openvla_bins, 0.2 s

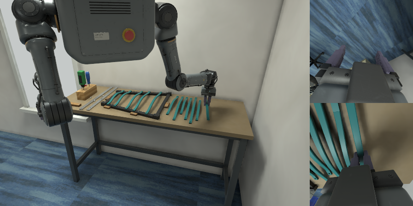R 370 6 1387, 0 90 43, 98 8 -15, 16. L -552 66 1051, 0 91 42, 93 -16 34, 94. Base. Camera 641, 0 -91 -42

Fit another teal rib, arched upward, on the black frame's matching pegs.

112 105 124 128 130 129 1 128 128 128 128 128 128 255 128 128 128
